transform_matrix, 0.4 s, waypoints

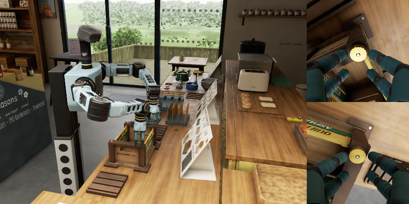R 365 -235 953, -8 0 -100, 9 -100 0, 31, tips 18 -23 131, 19 24 131, -19 23 131, -19 -24 131. L 435 6 953, -6 -6 -100, 76 -65 0, 31, tips 19 24 131, 19 -23 131, -19 -23 131, -19 23 131. Base. Camera 449 -1539 1676, 0 94 -35, 100 0 0
right matrix: 0.992 0.094 -0.083 0.365 0.094 -0.996 -0.004 -0.235 -0.083 -0.004 -0.997 0.953; gripper: 0.031; thumb: 0.018 -0.023 0.131; index: 0.019 0.024 0.131; middle: -0.019 0.023 0.131; ring: -0.019 -0.024 0.131
left matrix: 0.651 0.756 -0.058 0.435 0.754 -0.654 -0.062 0.006 -0.085 -0.003 -0.996 0.953; gripper: 0.031; thumb: 0.019 0.024 0.131; index: 0.019 -0.023 0.131; middle: -0.019 -0.023 0.131; ring: -0.019 0.023 0.131
base: 0.000 0.000 0.000

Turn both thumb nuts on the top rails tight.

right matrix: 0.367 0.930 -0.035 0.376 0.926 -0.369 -0.081 -0.250 -0.088 -0.003 -0.996 0.953; gripper: 0.030; ring: -0.019 -0.023 0.131
left matrix: -0.373 0.927 0.035 0.453 0.924 0.374 -0.080 0.003 -0.088 0.002 -0.996 0.953; thumb: 0.019 0.023 0.131; index: 0.019 -0.024 0.131
